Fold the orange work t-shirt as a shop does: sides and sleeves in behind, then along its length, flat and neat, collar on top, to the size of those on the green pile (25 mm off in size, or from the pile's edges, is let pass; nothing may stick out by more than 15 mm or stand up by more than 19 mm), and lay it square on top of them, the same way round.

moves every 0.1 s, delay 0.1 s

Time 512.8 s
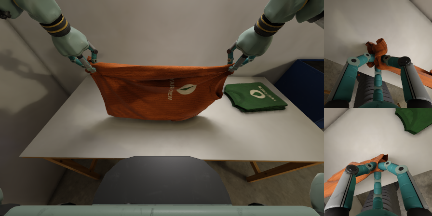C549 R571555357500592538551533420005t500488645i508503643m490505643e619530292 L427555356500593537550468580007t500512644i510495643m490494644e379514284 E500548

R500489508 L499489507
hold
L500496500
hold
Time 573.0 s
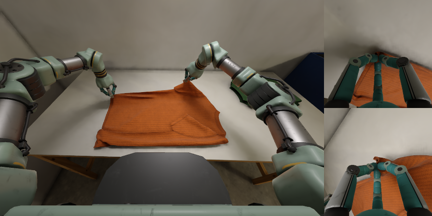C549 R539601401478586546539551423001t500491644i507503644m492502644e589564316 L418618382500600506550495586003t500509644i507497644m491495644e398545312 E500548

R501490478498500499500 L500494492502500500500
R500490477 L500494492502500500500
R501491476 L500495492
R501491475499500499500 L500494492502500500500
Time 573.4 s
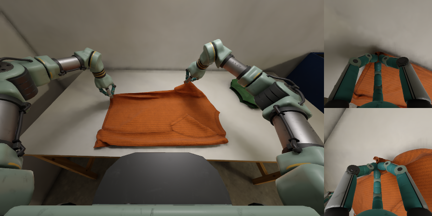C549 R539598394478587544539549422001t500491644i507503644m492502644e593563314 L418616380500600508551493586003t500509644i507497644m491495644e395543310 E500548

R501491474498500499500 L500495491
R501492474 L501495491502500500500
R501493474498500500500 L500495490
R501494473498500500500 L500495490502500500500
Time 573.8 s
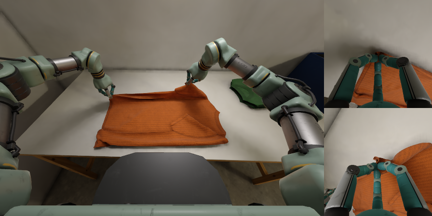C549 R539596386479588543539548421001t500491644i507503644m492502644e598561311 L418615378500599510551491586003t500509644i507497644m491495644e392542307 E500548

R500494473 L500495490502500500500
R500495473498500499500 L501496490502500500500
R500496474 L500497490502500500500
R501498474498500499500 L501498490502500500500
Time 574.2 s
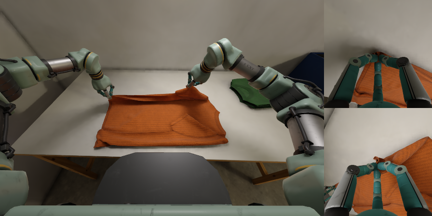C549 R539594378480589542539546421001t500491644i507503644m492502644e602560309 L418614375500599512551489586003t500509644i507497643m491495644e389541305 E500548

R501500474 L500499490
R501502474498499499500 L500499490502500500500
R501504475498500499500 L500499490502500500500
R500505475498500499500 L500499490502500500500
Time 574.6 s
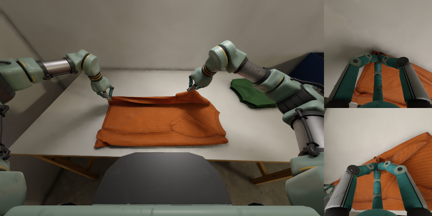C549 R539595370480590540540544420001t500491644i507503644m492502644e606560307 L418614372500599514551488585003t500509644i507497643m491495644e386541303 E500548

R500506476498500499500 L500499491502500500500
R500507476 L501500491502500500500e496498496
R500507477498500499500 L500500491502500500500
R501507478498500499500 L500500491502500500500
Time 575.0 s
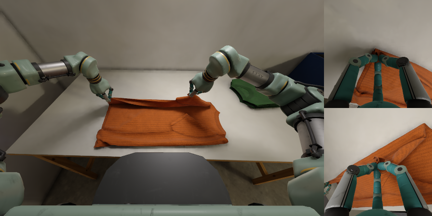C549 R539597362481590538541543419001t500491644i507503644m492502644e609561305 L418614370500599517551486585003t500509644i507497643m491495644e383541300 E500548

R501508479 L500500491
R500508480498500500500 L500500492502500500500
R500509482498500500500 L501501492
R500509483 L501501492502500500500
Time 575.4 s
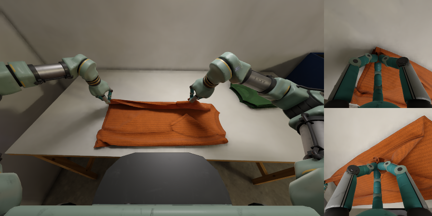C549 R539600355482591537541541418001t500491644i507503644m492502644e611562303 L418615367500598519551484585003t500509644i507497643m491495644e381540298 E500548

R501510484498500499500 L501501493
R501511484 L500501493502500500500
R501511486 L500501493
R500511486 L500502494
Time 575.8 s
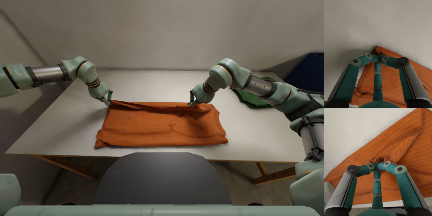C549 R540604350483592535541539417001t500491644i507503644m492502644e612564301 L418616365500598521551482584003t500509644i507497643m491495644e380541297 E500548

R500510488499500499500 L501502494501500500500
R500509489 L501502495
R501506492 L501500496501500500500
hold
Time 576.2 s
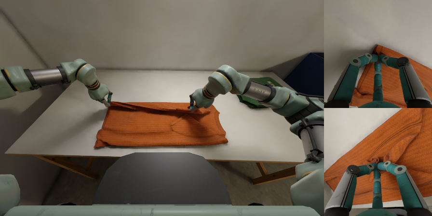C549 R540608347484593534541538417001t500491644i507503644m492502644e613566300 L418617364500598522550481584003t500509644i507497643m491495644e378542296 E500548

hold
R500499499
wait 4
R500499499 L500499500
hold
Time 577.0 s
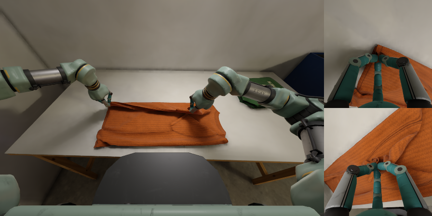C549 R540609346484593534541538417001t500491644i507503644m492502644e613567300 L419617364500598522551481584003t500509644i507497643m491495644e378542295 E500548

hold
hold
R500499499
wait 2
R500501496 L500499498502500500500
R500503493499500500500 L500500496503500500500
R501506490 L500501495504500500500
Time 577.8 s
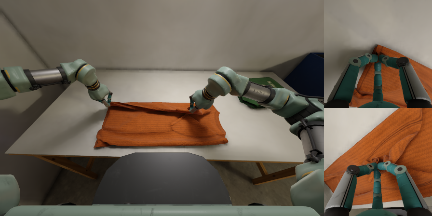C549 R539609346484593534541538417001t500491644i507503644m492502644e613567300 L418617364500598522551481584003t500509644i507497643m491495644e378542295 E500548

R501507489 L500501495505500500500
R501509488499500499500 L500502494505500500500
R501509487 L500503494505500500500
R501509486498500499500 L500503494505500500500
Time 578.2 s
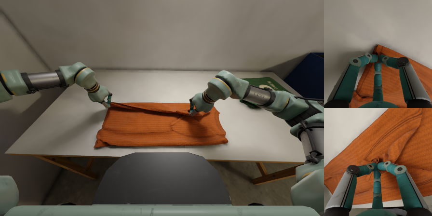C549 R540611343484593533541537417001t500491644i507503644m492502644e614568299 L418618363500596527551476583003t500509644i507497643m491495644e376543293 E500548

R501509485 L500503494506500500500
R500510484 L501503494506500500500
R500510484 L501503494505500500500
R500510484 L501503494504500500500
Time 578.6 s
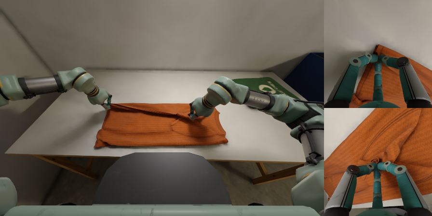C549 R540615339485594531542535416001t500491644i507503644m492502644e615570298 L418619361500594533551471581003t500509644i507497643m491495644e373544291 E500548

R501509485 L501503495504500500500
R501509485499500500500 L501503495504500500500
R501508487 L500503495504500500500
R501507488 L500502495504500500500
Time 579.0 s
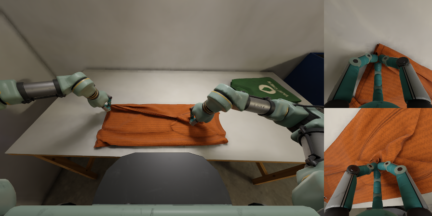C549 R540618334485594531542535416001t500491644i507503644m492502644e616572296 L419621360500593537551468580003t500509644i507497643m491495644e372546289 E500548

R501506489 L501502495
R501504492 L501501497502500500500
hold
hold
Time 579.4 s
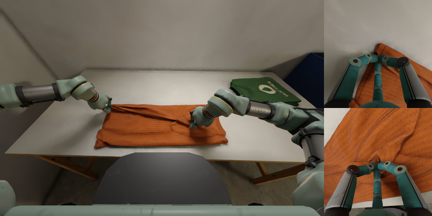C549 R540621331485594530542534416001t500491644i507503644m492502644e616574295 L419622359500591540551465579003t500509644i507497643m491495644e371547287 E500548

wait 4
Lt500483490i479511484
Lt500484491i480510485m521512485
Lt500485491i481510486
Lt500488493i484508489m518510489
L499499499t500496498i494503497m508505496
L499499498t500507502i505496502m496498502
L498499497i506495502m495497502
L499498496499500500500t500512502i512492503m489494503
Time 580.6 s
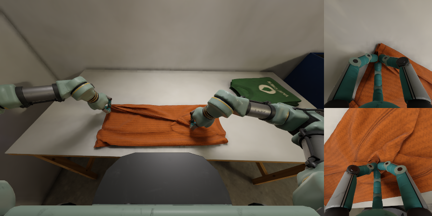C549 R540621330485594530542534416001t500491644i507503644m492502644e616574295 L418622359500591541551465579005t500511645i508496644m491495644e370547287 E500548

L499498495497500500500t500505501i505496502m495497502
L499498495495500500500t500507501i507496501m493496501
R500499499 L499498494494500500500t500501500i501499500m499499500
L500499493494500500500t500504500i504498500m496498500
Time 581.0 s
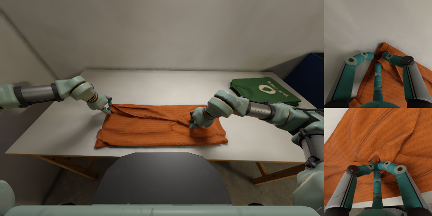C549 R540621330485594530542534416001t500491644i507503644m492502644e617574295 L418622358500592538551467580024t500520647i517490647m483490647e370547287 E500548

L500500492494500500500
L500500491493500500500
L500500489492500500500
L500500488491500500500
